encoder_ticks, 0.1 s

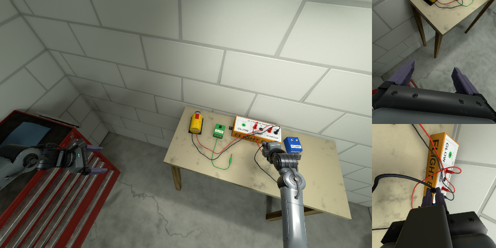R joints -3 4 32 92 -14 -45 -96, 502 -521 139, 67 -28 -69, 71 -4 70, 11. L joints 79 50 -103 73 -43 24 -143, 588 277 230, 16 -54 -82, -98 -16 -9, 94. Torso joints 759. Base. Camera 229 -18 920, 54 -14 -83, -25 -97 0
2015,2094,2414,3097,1887,1541,951,11,2941,2612,871,2881,1564,2325,426,94,759,0,0,2048

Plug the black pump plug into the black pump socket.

2120,2056,2472,3055,1935,1481,1053,0,2941,2611,871,2881,1564,2326,426,94,759,0,0,2048
